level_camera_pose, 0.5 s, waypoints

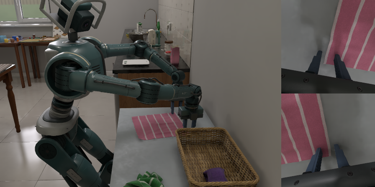R 232 614 1102, -3 100 6, 98 2 19, 32. L 197 616 1312, -3 100 -7, -98 -4 -19, 32. Base. Camera 1395, 0 36 93, 100 1 0
R558654526497600506598502519032 L549654578497600493402496481032 B500500500

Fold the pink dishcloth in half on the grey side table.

R558657526497600506598501519022 L549656578498600493402497481022
